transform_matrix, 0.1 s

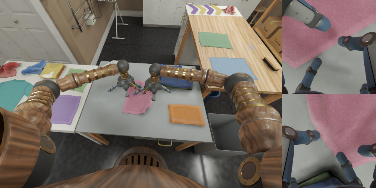R 615 -41 857, 0 -1 -100, 99 15 0, 60, tips 0 -40 178, 146 0 158, 0 40 179, -146 0 158. L 627 165 858, 0 -1 -100, -99 -15 0, 60, tips 0 40 179, 146 0 157, 0 -39 179, -146 0 158. Base. Head 5 58. Camera 107 7 1672, 52 5 -85, 9 -100 0
right matrix: -0.151 0.988 -0.003 0.615 0.988 0.151 -0.006 -0.041 -0.005 -0.003 -1.000 0.857; gripper: 0.060; thumb: 0.000 -0.040 0.178; index: 0.146 0.000 0.158; middle: 0.000 0.040 0.179; ring: -0.146 0.000 0.158
left matrix: 0.149 -0.989 -0.001 0.627 -0.989 -0.149 -0.006 0.165 0.005 0.001 -1.000 0.858; gripper: 0.060; thumb: 0.000 0.040 0.179; index: 0.146 0.000 0.157; middle: 0.000 -0.039 0.179; ring: -0.146 0.000 0.158
base: 0.000 0.000 0.000
head: 0.087 1.013

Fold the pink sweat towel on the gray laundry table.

right matrix: -0.134 0.991 -0.004 0.614 0.991 0.134 0.002 -0.040 0.003 -0.004 -1.000 0.837; index: 0.146 0.000 0.157
left matrix: 0.131 -0.991 -0.002 0.626 -0.991 -0.131 0.002 0.161 -0.003 0.002 -1.000 0.837; ring: -0.146 0.000 0.157
head: 0.085 1.013
